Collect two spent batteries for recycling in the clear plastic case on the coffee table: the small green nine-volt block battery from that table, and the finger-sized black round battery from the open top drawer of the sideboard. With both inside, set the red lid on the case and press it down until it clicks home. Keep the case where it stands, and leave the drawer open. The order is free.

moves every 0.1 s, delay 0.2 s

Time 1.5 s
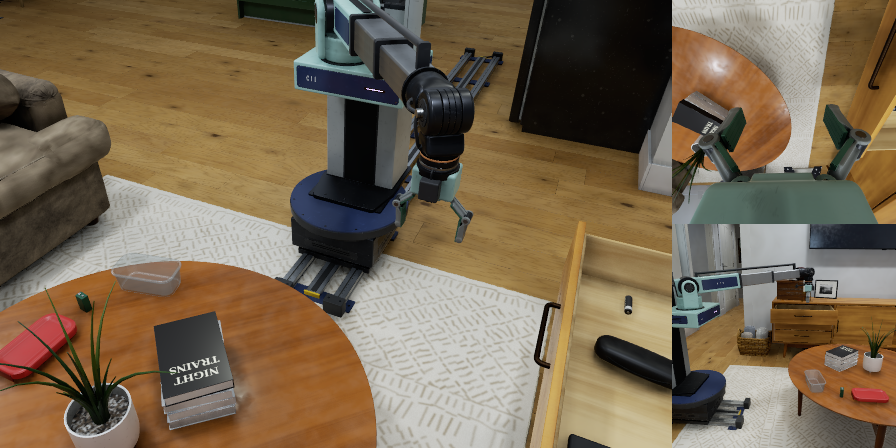C536 R542648443500600500591500458096e538593468

hold
R508502501
R520505502501500499496
R536508503502500499500
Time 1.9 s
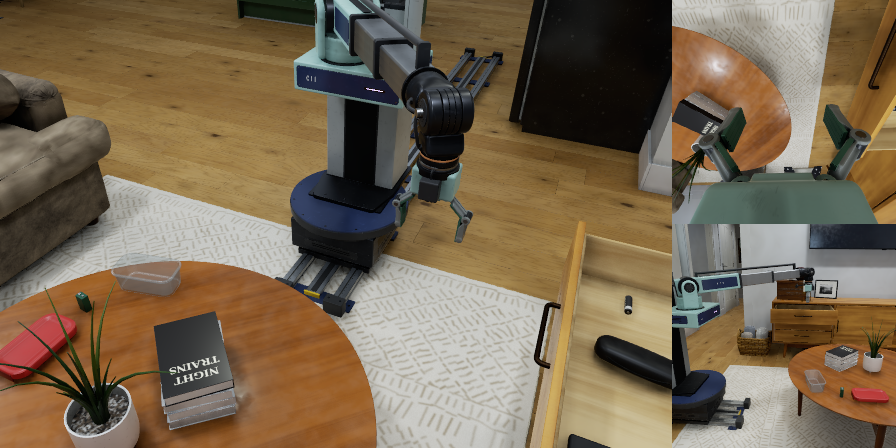C536 R542648443500600500591500458096e538593468

R548510504503500499490
R557512505504500499500
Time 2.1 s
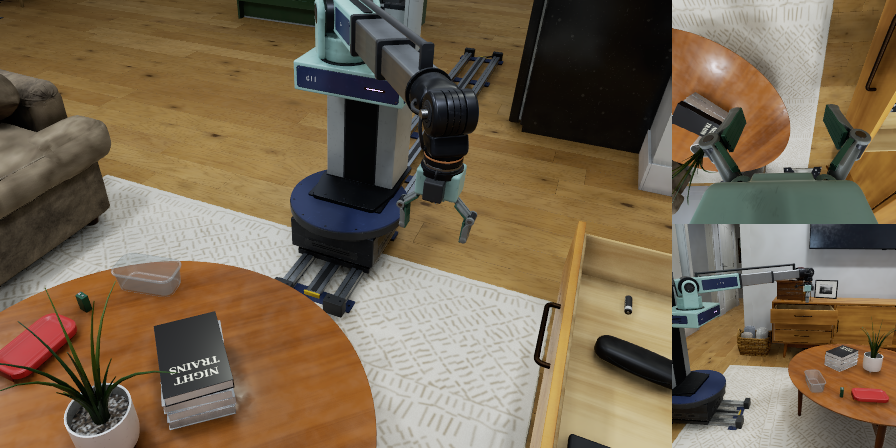C536 R545648443500600500591500458096e540593468

R563514505504500498494
R567515505504500498500
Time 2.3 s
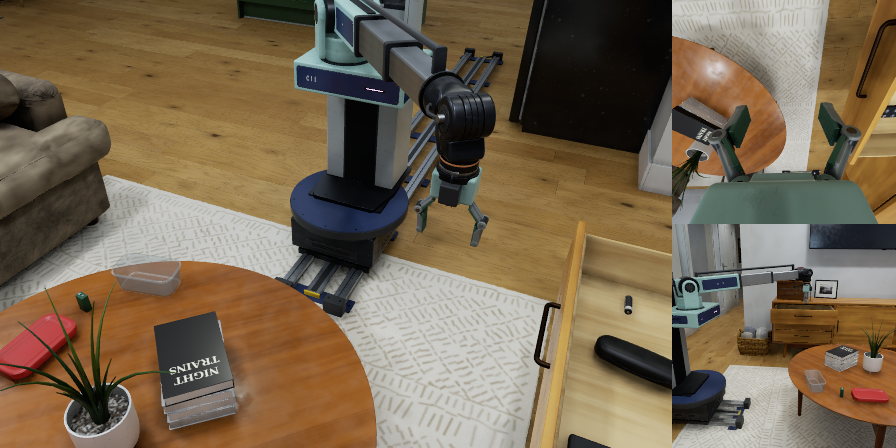C536 R553650444501600502591500458086e545595467

R570515506504500498493
R571516506504500498500
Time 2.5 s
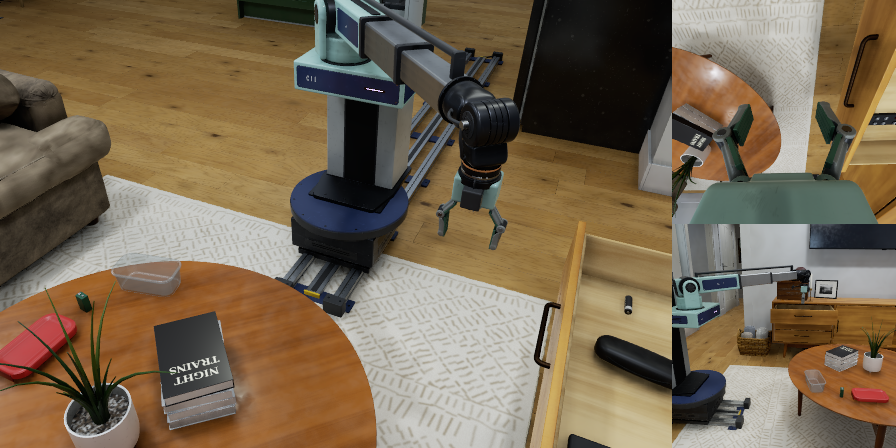C536 R563652445502600504591500458080e553597467

R571516507504500498494
R570516506504500498500
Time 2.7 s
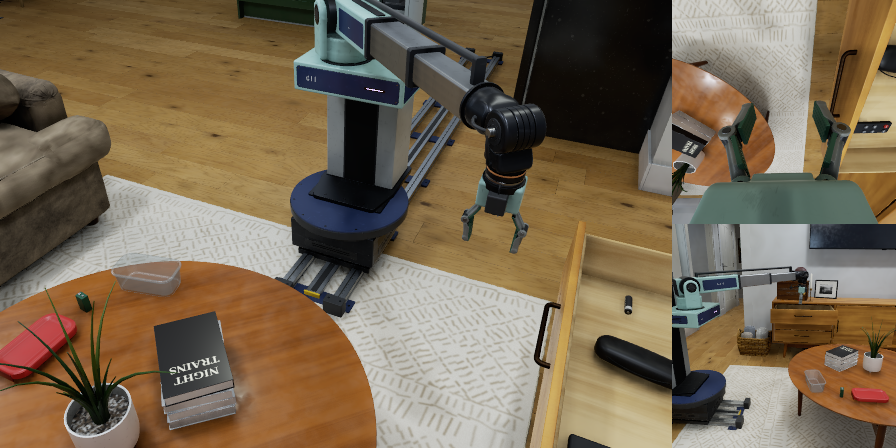C536 R574655446503600506591500458073e563599466

R571515506504500497494
R570515506504500497500
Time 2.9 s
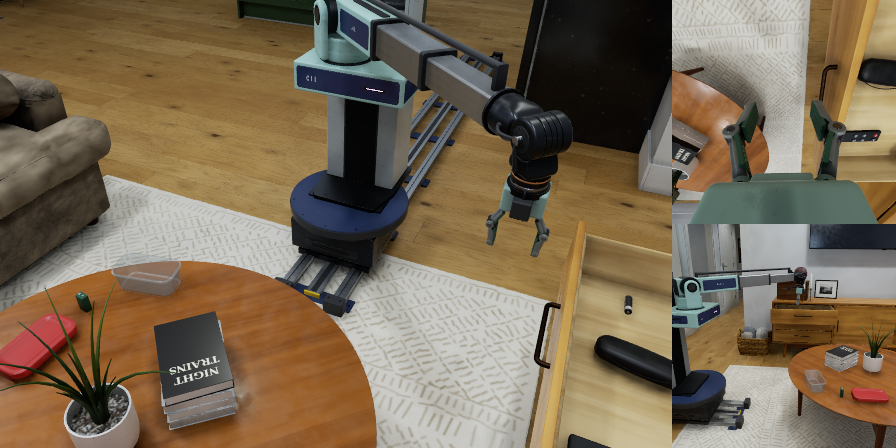C536 R585657447503600509591501458067e572601466

R571515506504500497493
R571516507504500498500
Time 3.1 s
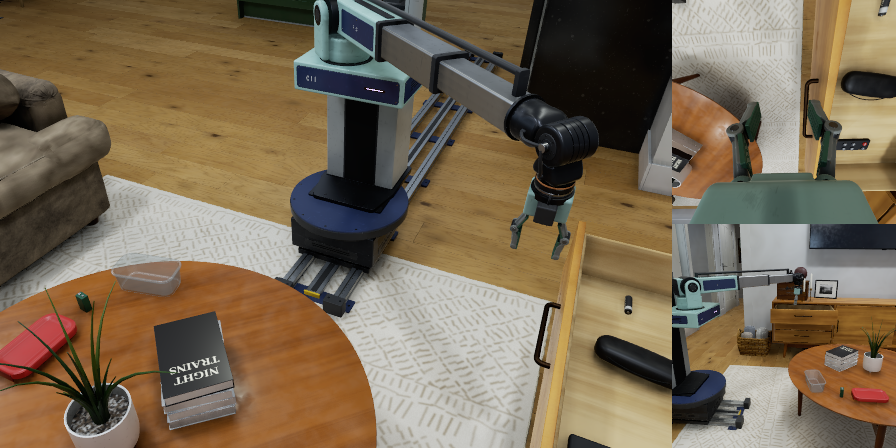C536 R596660448505599511591500458061e582603465

R571516506504500498494
R571516506504500498500
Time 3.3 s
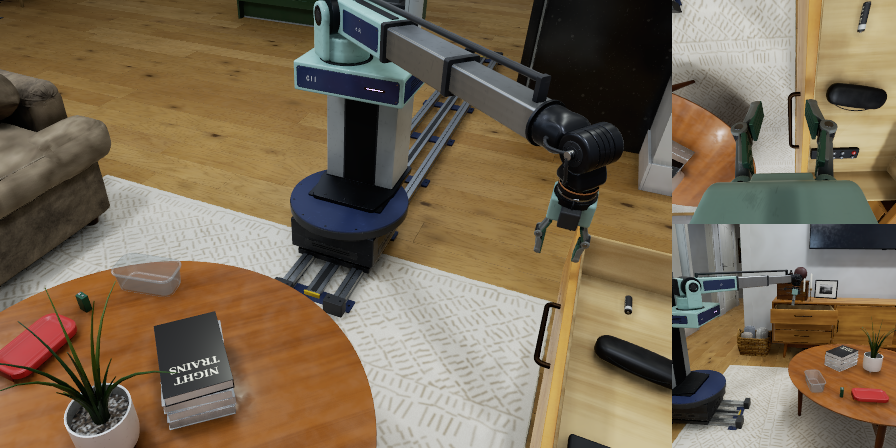C536 R607662449506599513591500458054e591606464

R570515506504500498494
R569518507505500498500
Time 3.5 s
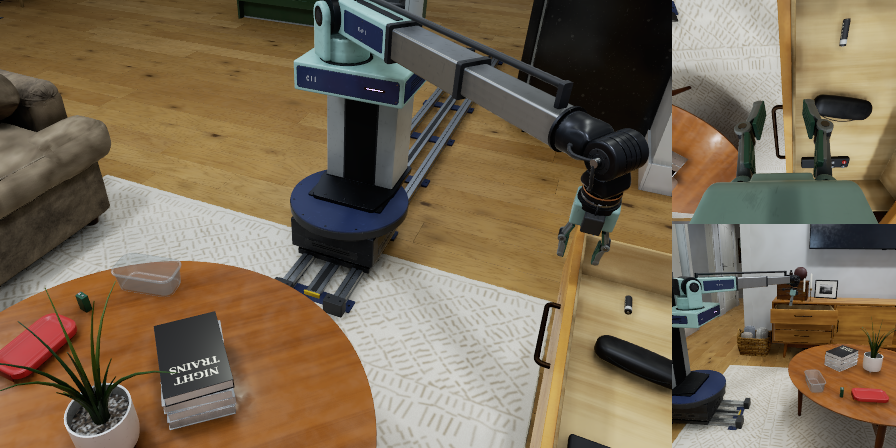C536 R618665450507599515591500458048e601608464

R568523508505500498495
R561529508504500497500
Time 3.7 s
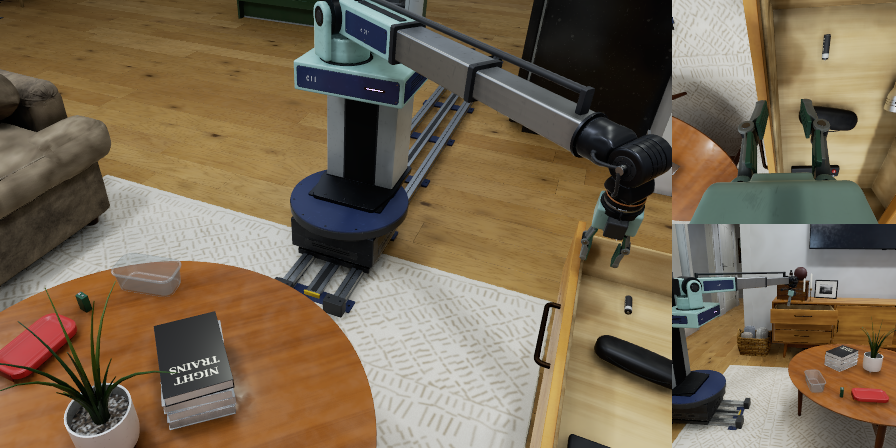C536 R629667451508598517591500458042e610610463

R553534508503501498500
R539537508503501498500
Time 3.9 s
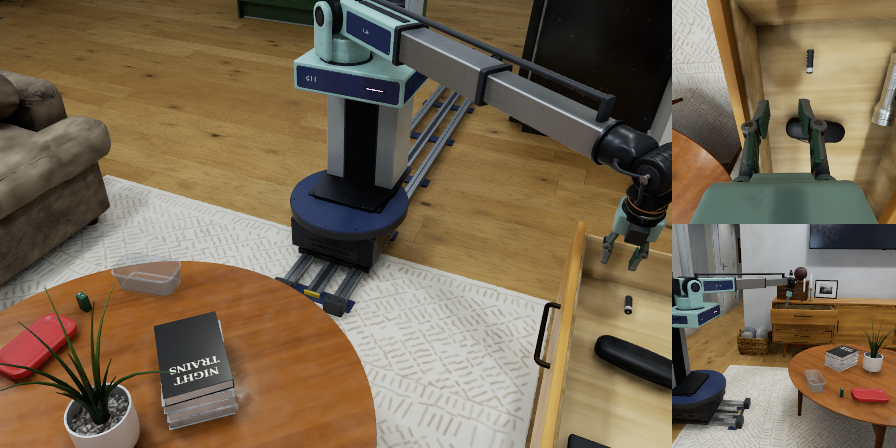C536 R640671452508598520591501458038e620614462

R526538507
R514534505
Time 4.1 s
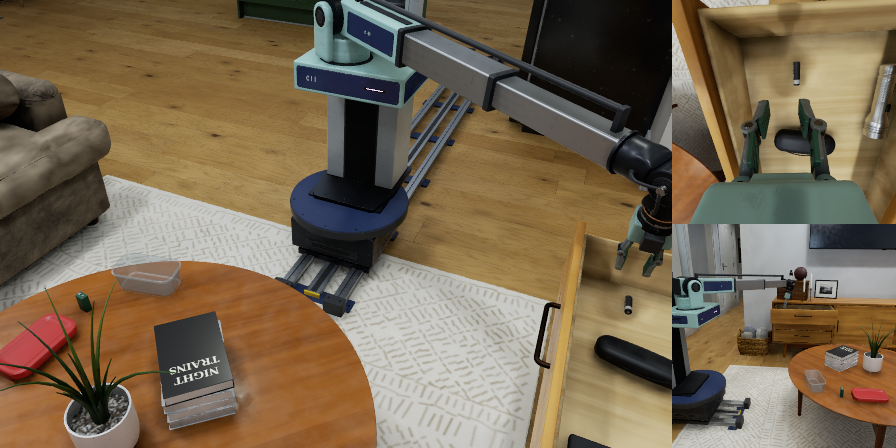C536 R648676453510597522591500458037e628618462

R507526504
R504518503
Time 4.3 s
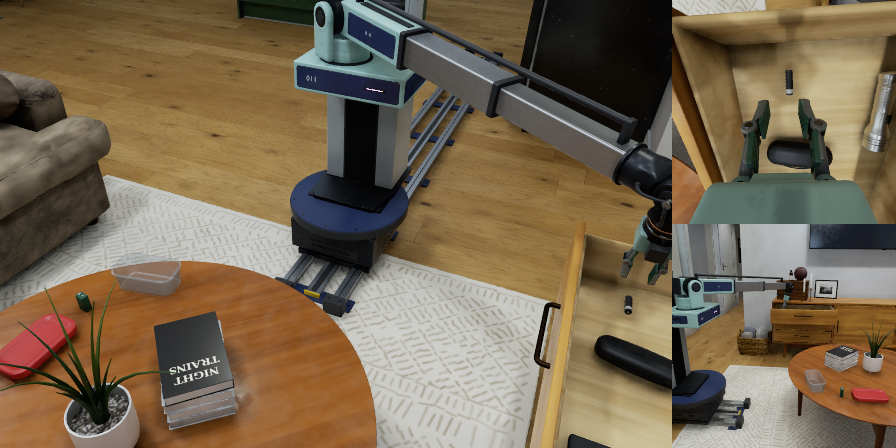C536 R652682454510597523591501457037e632624462

R502511502
hold
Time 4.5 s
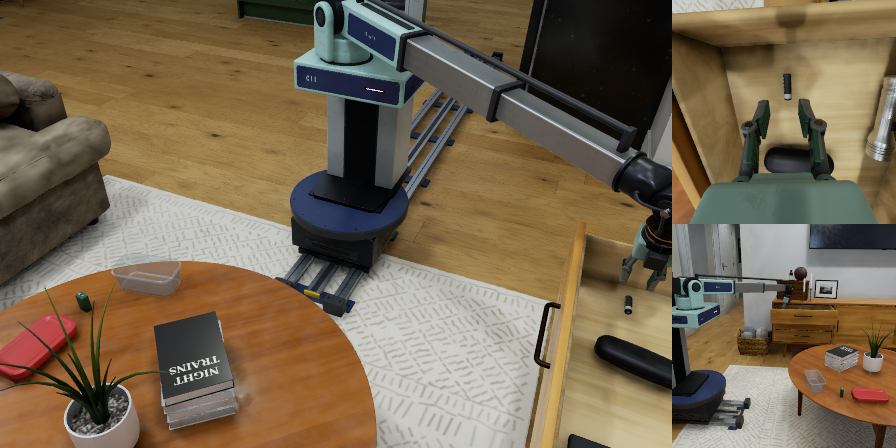C536 R653686455510597523590501457037e633628463

hold
R500501500
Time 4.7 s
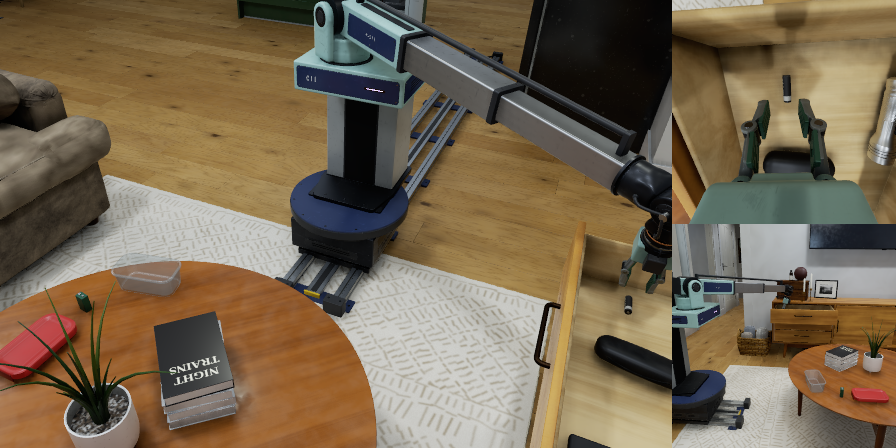C536 R653688455511597523590500457037e634630463

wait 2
R501509500500499500497
R503517501500499500496
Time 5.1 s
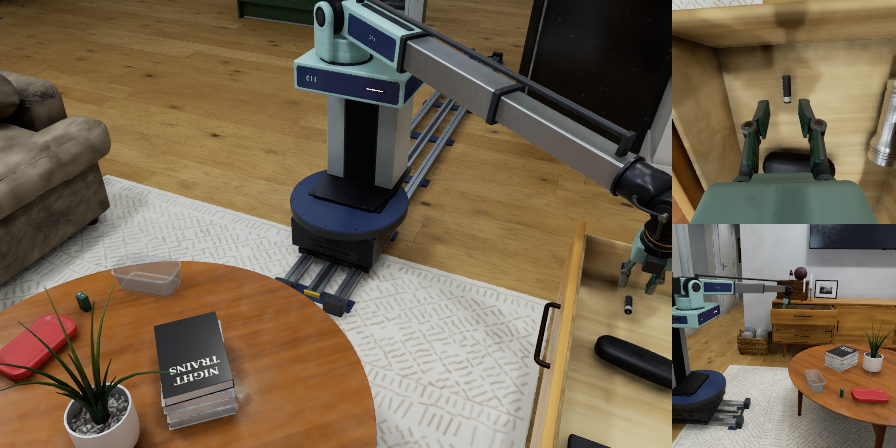C536 R653688456511597523591500457037e634631463

R505527502
R506531503500499500497
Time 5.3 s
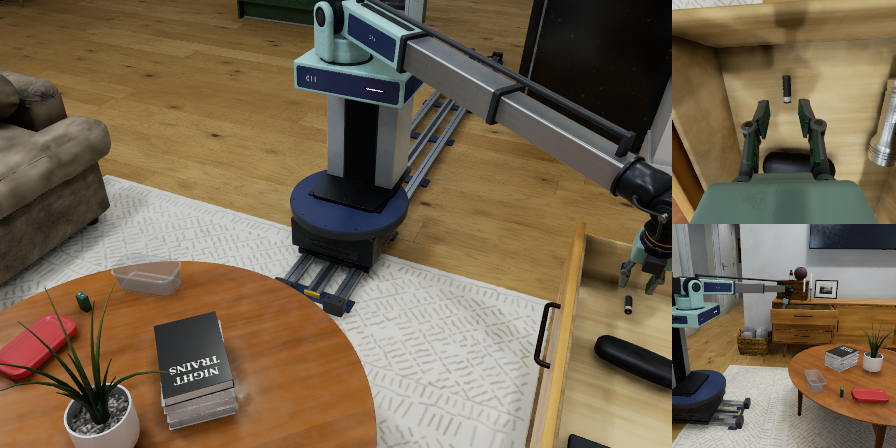C536 R653689455511597523591500458037e634631463

R505531503
R504528504
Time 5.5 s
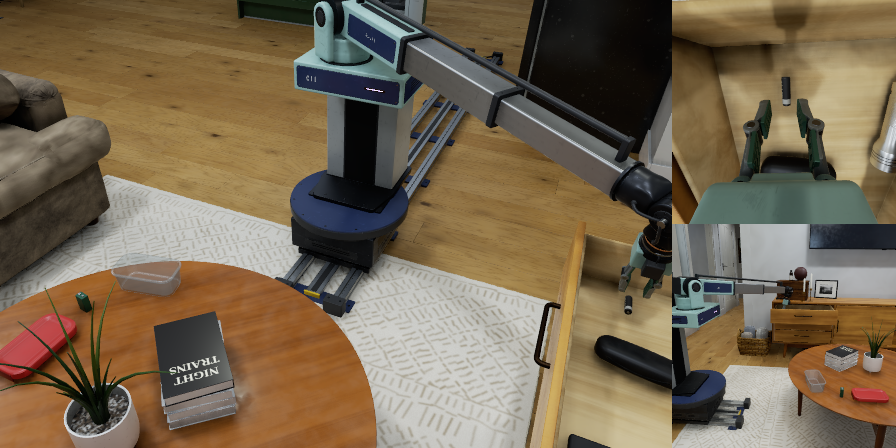C536 R654692456510597523591500458034e634635463

R503523504
R502518504
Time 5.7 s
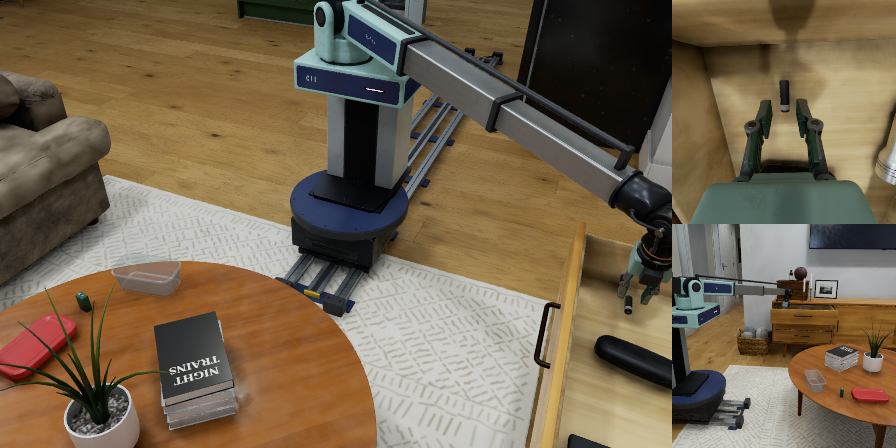C536 R655697456510597523591500459032e635639464

R501511503
R501506502
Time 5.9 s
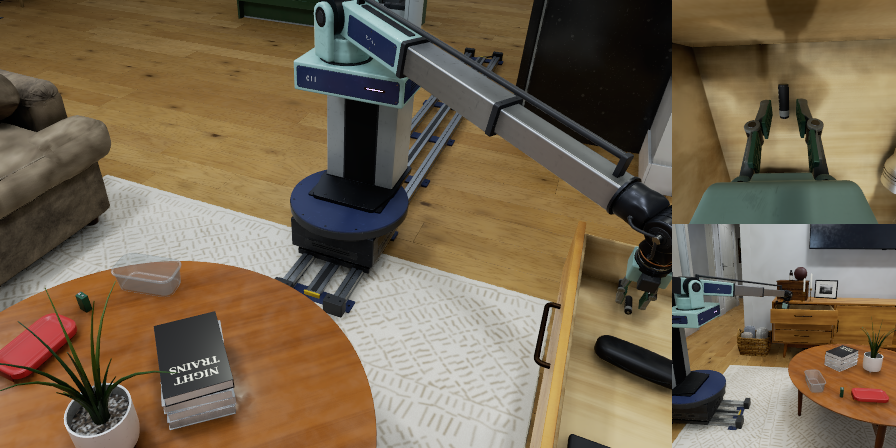C536 R655702457510597523591500459032e636643464

R500503501
hold
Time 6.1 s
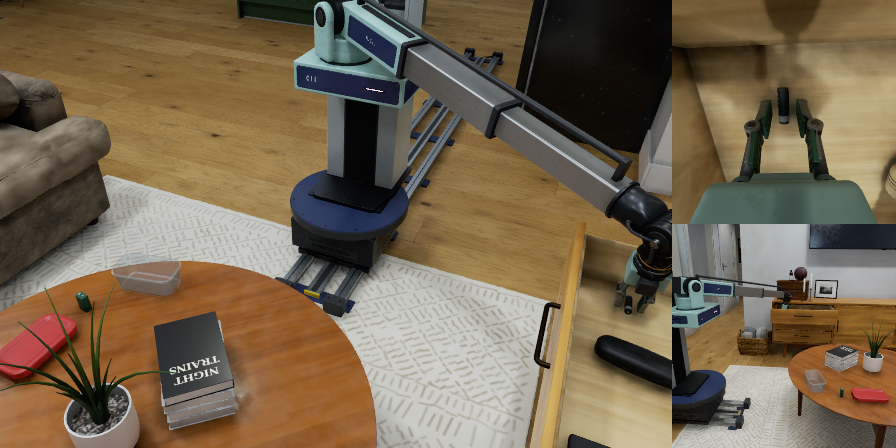C536 R656704457510597523591500459032e636645465

hold
R500501500500500500468
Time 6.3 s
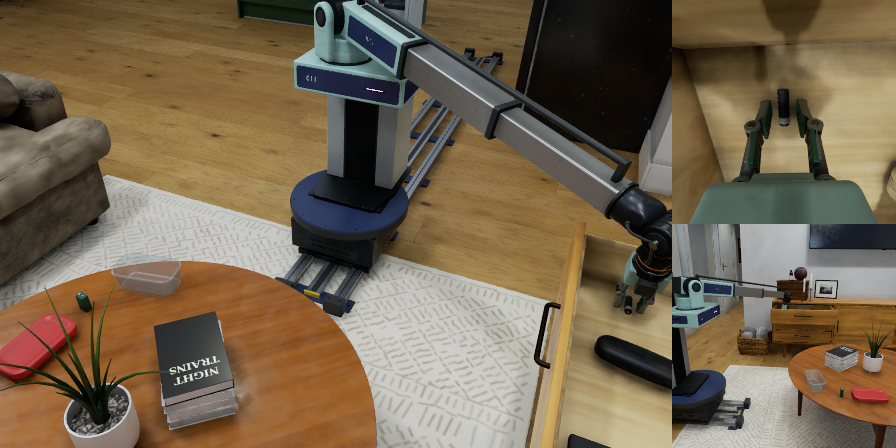C536 R656704458510597523591500459032e636646465

hold
hold
hold
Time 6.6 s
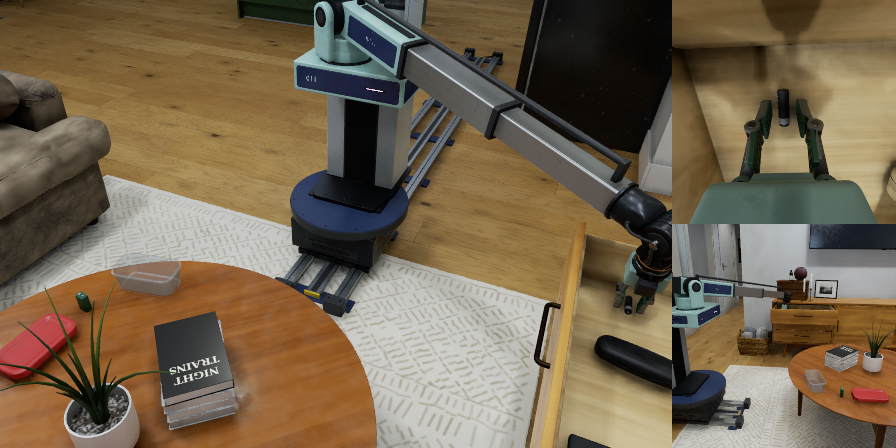C536 R656704458510597523591500459032e636646465

hold
hold
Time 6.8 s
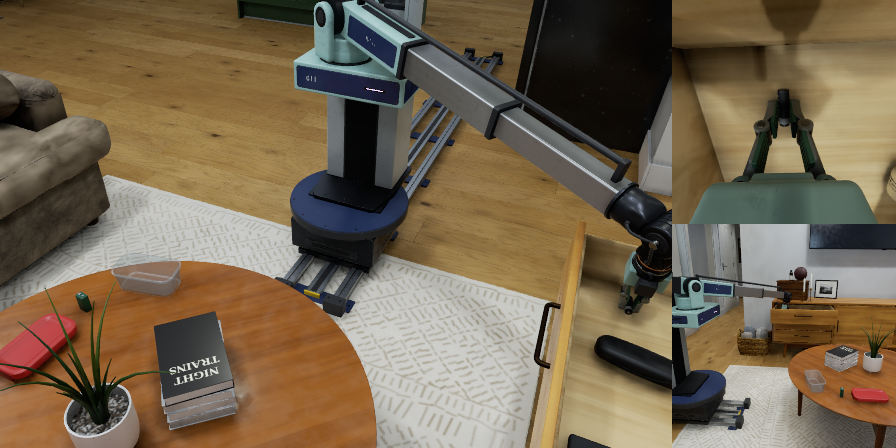C536 R656704458510597523591500459013e636646465

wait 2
R499487499
R498473497
R498454495500502500500
